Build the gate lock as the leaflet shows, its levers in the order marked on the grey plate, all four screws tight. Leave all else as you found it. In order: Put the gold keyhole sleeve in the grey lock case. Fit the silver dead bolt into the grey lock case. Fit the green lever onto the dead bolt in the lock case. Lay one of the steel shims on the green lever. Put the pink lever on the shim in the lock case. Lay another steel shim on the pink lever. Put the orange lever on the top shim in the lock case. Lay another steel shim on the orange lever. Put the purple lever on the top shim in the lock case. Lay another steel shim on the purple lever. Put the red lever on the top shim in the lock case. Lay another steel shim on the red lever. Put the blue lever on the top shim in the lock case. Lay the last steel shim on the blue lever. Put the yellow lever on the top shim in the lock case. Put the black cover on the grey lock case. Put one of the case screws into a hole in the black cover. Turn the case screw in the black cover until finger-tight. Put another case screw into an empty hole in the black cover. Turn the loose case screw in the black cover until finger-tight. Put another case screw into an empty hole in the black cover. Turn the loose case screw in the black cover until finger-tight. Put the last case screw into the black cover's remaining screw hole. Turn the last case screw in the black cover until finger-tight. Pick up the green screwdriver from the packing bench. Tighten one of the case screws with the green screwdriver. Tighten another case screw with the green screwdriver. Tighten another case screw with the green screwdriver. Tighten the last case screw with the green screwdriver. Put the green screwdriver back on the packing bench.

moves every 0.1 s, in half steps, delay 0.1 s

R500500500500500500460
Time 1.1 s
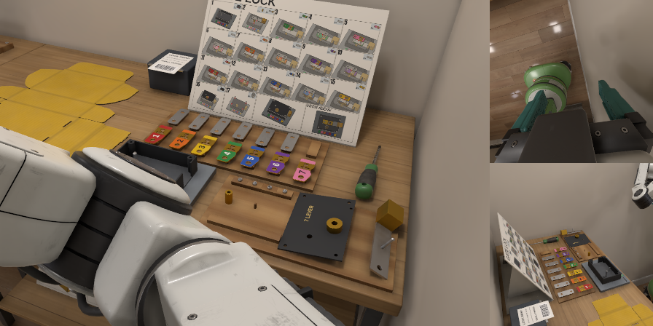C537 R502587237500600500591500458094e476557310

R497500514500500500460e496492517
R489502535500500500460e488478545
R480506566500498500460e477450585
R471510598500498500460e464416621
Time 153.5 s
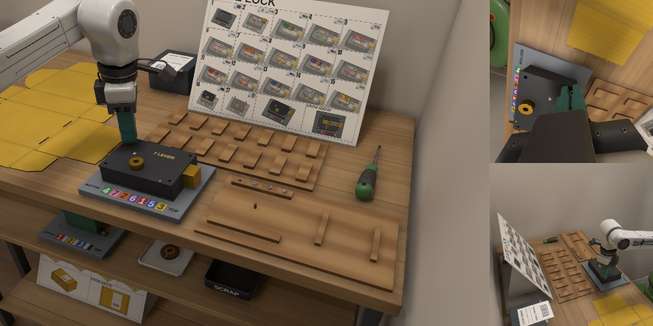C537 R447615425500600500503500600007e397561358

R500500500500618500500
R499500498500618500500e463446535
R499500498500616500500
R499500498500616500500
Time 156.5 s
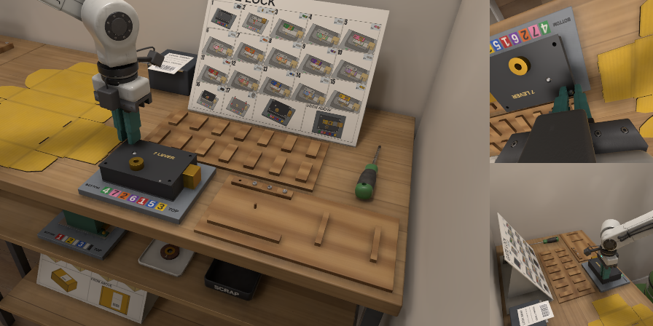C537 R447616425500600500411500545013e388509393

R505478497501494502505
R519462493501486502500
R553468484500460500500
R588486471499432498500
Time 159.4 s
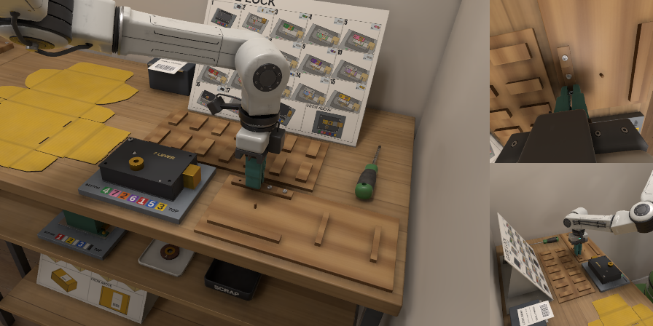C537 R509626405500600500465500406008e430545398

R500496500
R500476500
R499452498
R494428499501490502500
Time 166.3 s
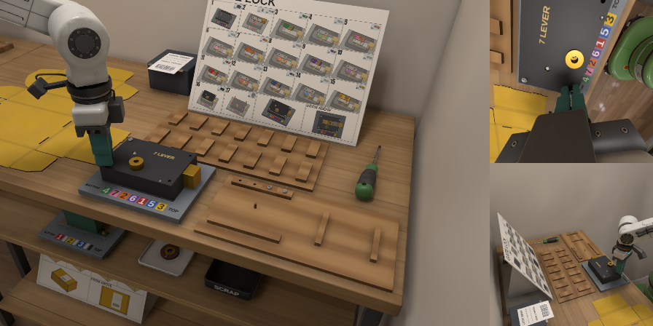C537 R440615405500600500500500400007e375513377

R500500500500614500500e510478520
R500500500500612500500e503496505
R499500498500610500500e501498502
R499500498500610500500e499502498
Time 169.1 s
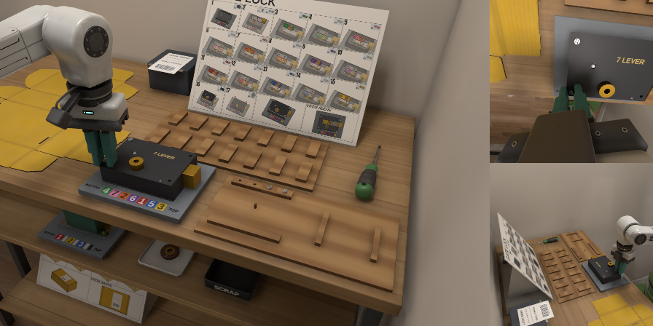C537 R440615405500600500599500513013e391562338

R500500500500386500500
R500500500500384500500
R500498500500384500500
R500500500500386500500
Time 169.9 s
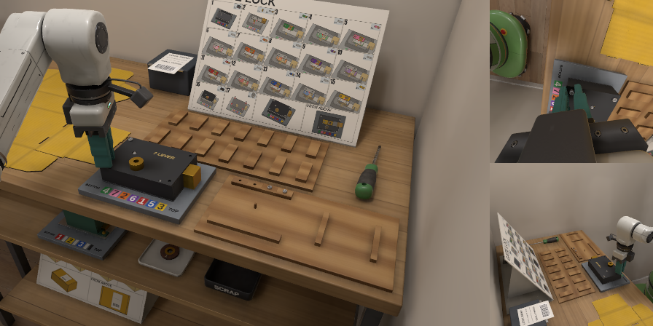C537 R440615405500600500475500597013e423580327

R500500500501406502500
R500500500501450502500
hold
hold
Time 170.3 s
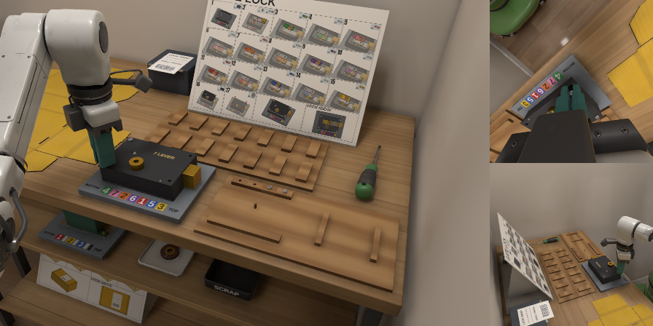C537 R440616405500600500436499577008e428581326

hold
hold
R500498500500546500500e491496501
R500498500500594500500
R500500500500614500500
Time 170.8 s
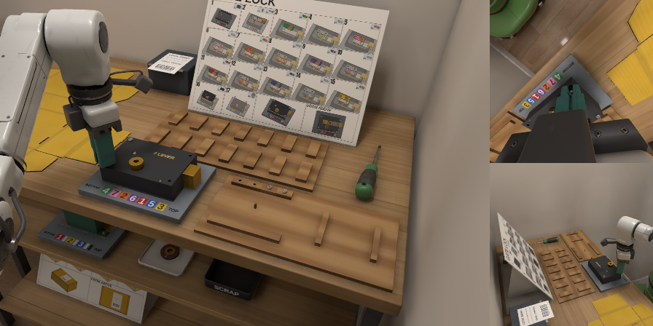C537 R440616405500600500455499589008e425580326

R500498500500616500500e433480513
R500498500498616501500
R500498500498616501500
R500498500500616500500
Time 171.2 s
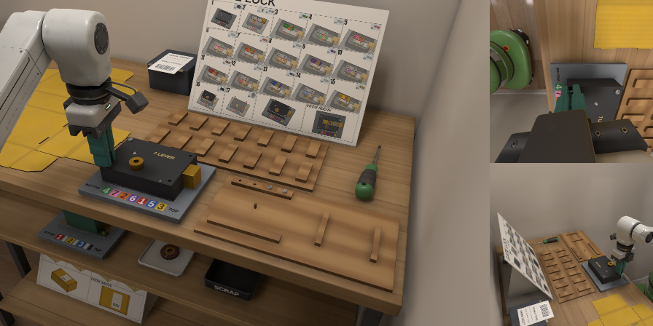C537 R440616405500600500538500593008e409575330

R499498498500616500500
R499498498500614500500
R499498498500614500500
R499498498501616502500
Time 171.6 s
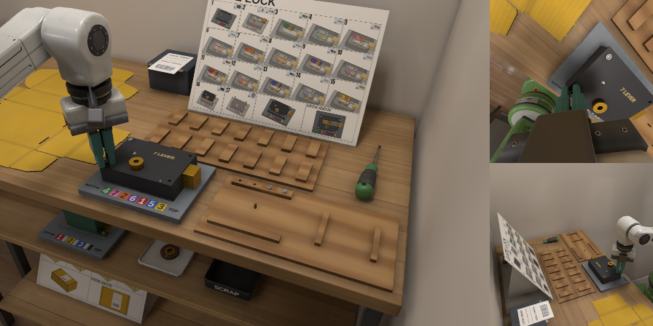C537 R440616405500600500590500543008e396567335

R499498498501616502500
R499498498498616501500
R499498498498614501500
R499498498501614502500
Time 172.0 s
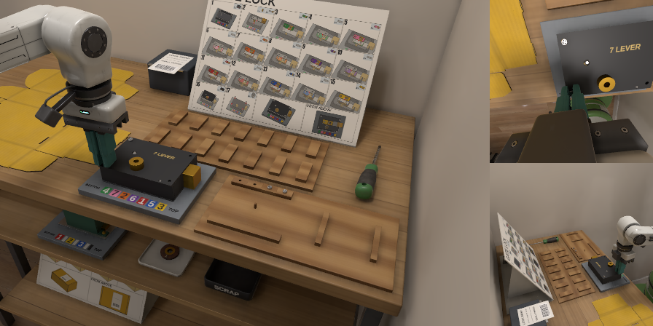C537 R440616405500600500587500451008e381551347

R499498498501616502500
R499498498500616500500
R499498498498616501500
R499498498501616502500
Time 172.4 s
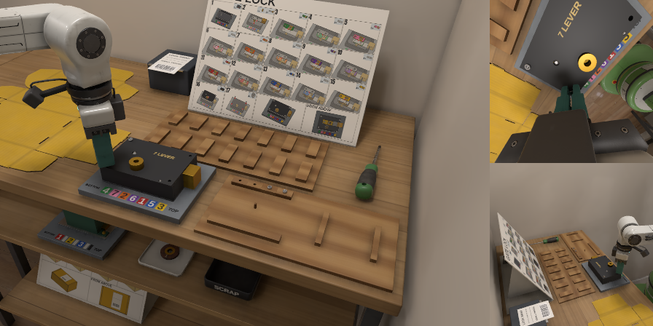C537 R440616405500600500531500405008e376540355

R499498498501616502500
R499498498500614500500e494446544
R499498498498614501500
R500498500500616500500
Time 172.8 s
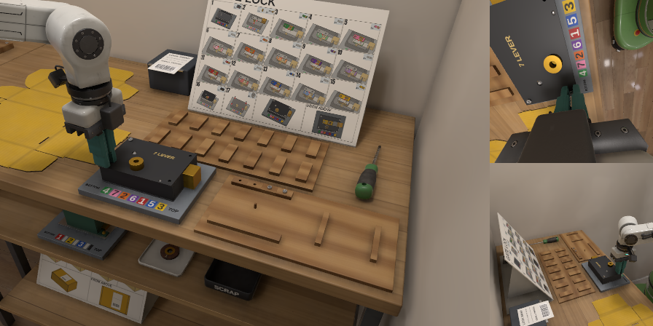C537 R440616405500600500441500419008e374525367

R500498500500616500500
R500498500501616502500
R500498500501616502510
R500498500500616500506
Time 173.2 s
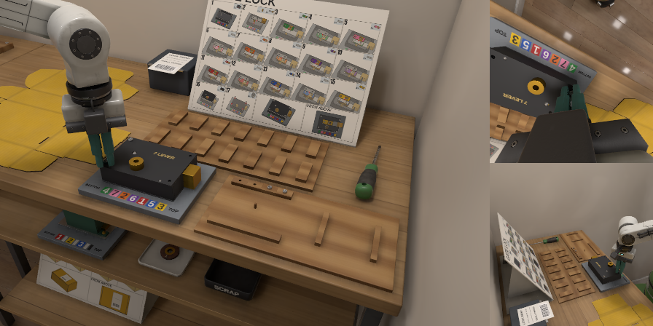C537 R440616405500600500400500491008e376513377

R500498500500600500500
R500498500500522500500
R500498500500436500500
R499498498500392500500
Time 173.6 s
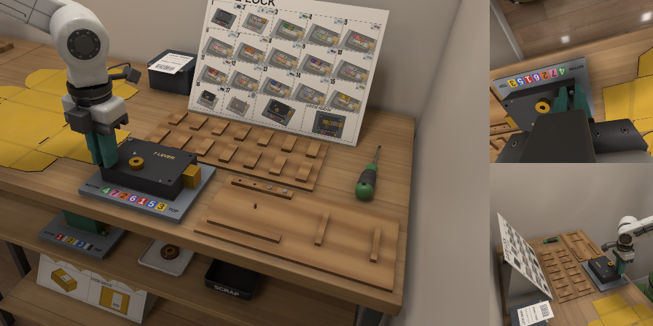C537 R440616405500600500405500530014e376511379

R499500498500384500500
R500500500500384500500
R500500500501384502500
R500498500501384502500
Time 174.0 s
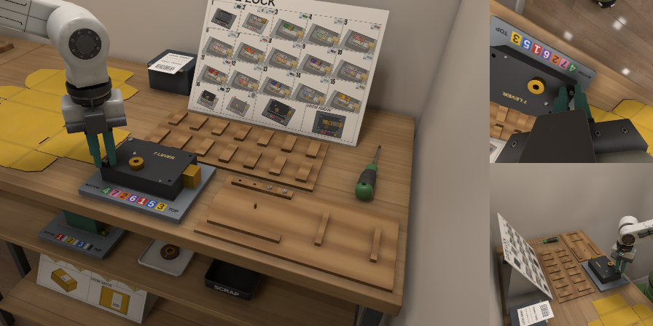C537 R440616405501600500409500458014e374519372

R500500500500384500500
R500500500500384500500e505564447
R500500500500384500500
R500500500500386500500
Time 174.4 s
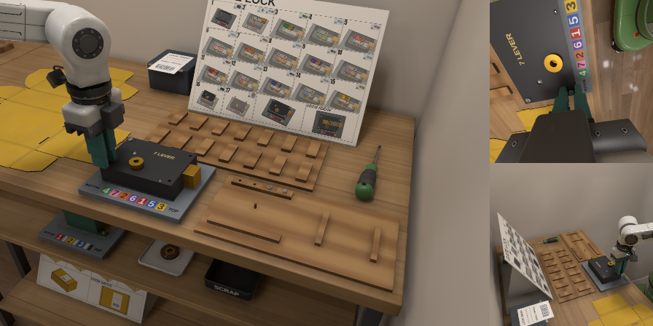C537 R440615405500600500482500402014e375535359

R500500500500386500500
R502500499500384500500
R500500500500384500500
R500500500500384500500
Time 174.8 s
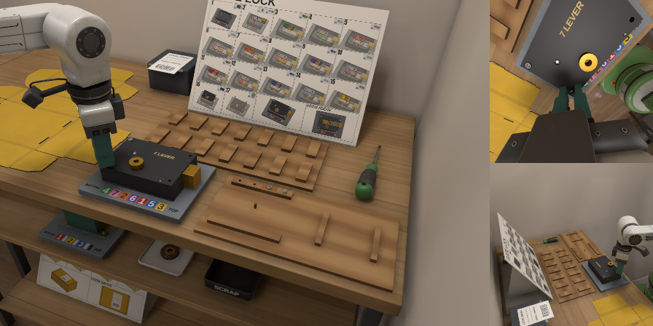C537 R440615405500600500562500421014e379548349

R500500500500384500500
R502500499498384501500
R500498500498386501500
R500498500501386502500
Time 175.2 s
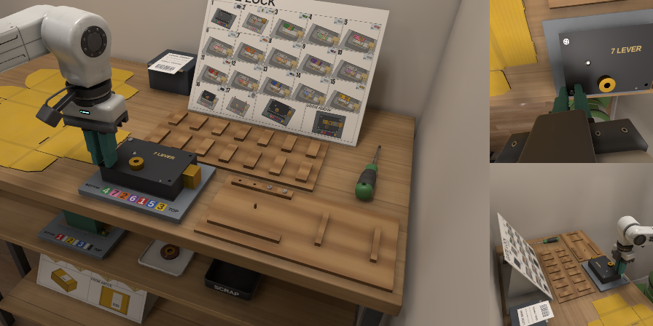C537 R440615405500600500600500494014e389561340

R500500500501384502500
R502500499500384500500
R500500500500384500500e583554463
R500500500500386500500
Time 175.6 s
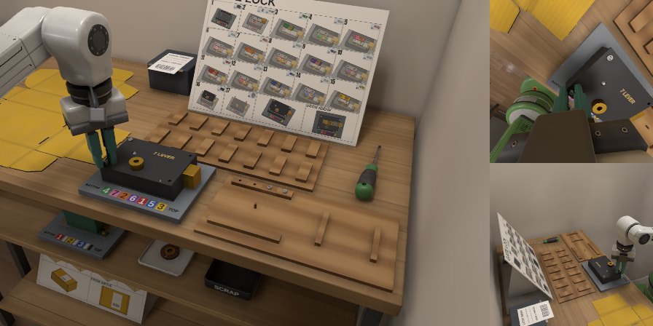C537 R440615405500600500578500563014e400569333

R500500500500386500500
R500500500500384500500
R502500499498384501486
R500498500498386501500
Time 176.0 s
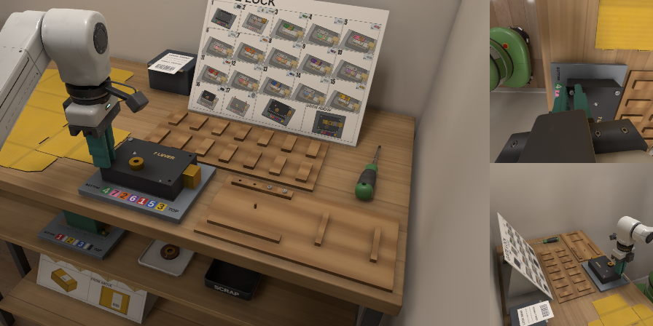C537 R440616405501600500504500600014e418578327

R500498500501394502500
R500500500501432502500
R500500500500474500500
R500500500
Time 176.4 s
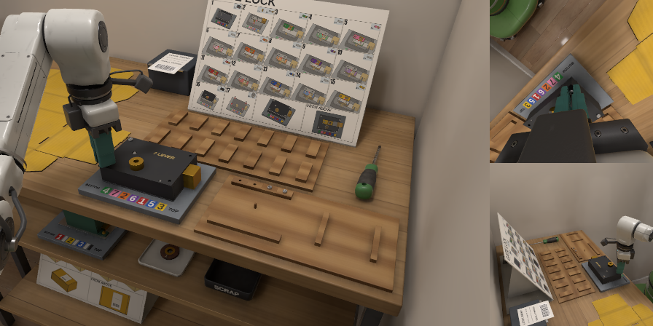C537 R440615405500600500438500578008e428581326

hold
hold
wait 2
R500500500500548500500e487498501
R500500500500594500500
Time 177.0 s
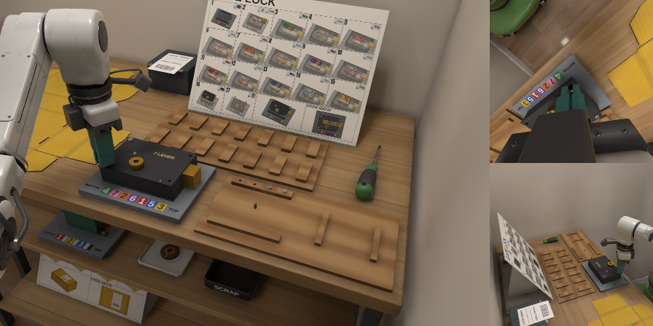C537 R440615405500600500437500577007e429581326

R500500500500614500500
R500500500500616500500e431476510
R500500500500616500500
R500500500500614500500
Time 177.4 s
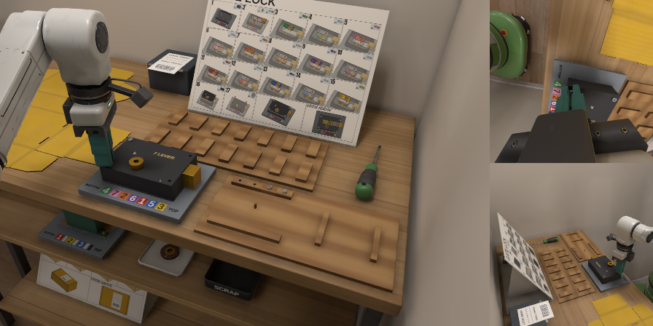C537 R440615405500600500517500598007e414576328

R500500500501616502500
R499500498501616502500
R499500498500616500500
R499500498498614501500
